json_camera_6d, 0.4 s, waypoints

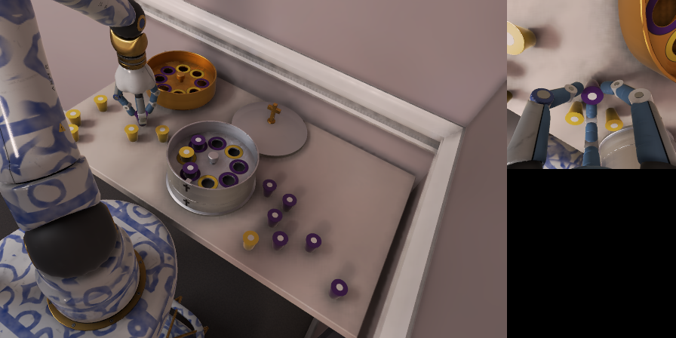R -287 -143 881, -14 62 77, 98 22 0, 30, tips 0 -22 147, 21 12 147, -20 12 147. Base. Camera 664, 14 -63 -77
{"arm": {"position": [-0.287, -0.143, 0.881], "rotation": [0.172, -0.750, 0.639, 0.975, 0.220, -0.005], "gripper": 0.030, "thumb": [0.000, -0.022, 0.147], "index": [0.021, 0.012, 0.147], "middle": [-0.020, 0.012, 0.147]}, "base": [0.000, 0.000, 0.000]}

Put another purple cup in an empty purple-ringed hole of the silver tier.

{"arm": {"position": [-0.259, -0.168, 0.834], "rotation": [0.284, -0.720, 0.633, 0.949, 0.304, -0.079], "gripper": 0.014, "thumb": [0.000, -0.017, 0.144], "index": [0.014, 0.008, 0.144], "middle": [-0.013, 0.008, 0.144]}, "base": [0.000, 0.000, 0.000]}
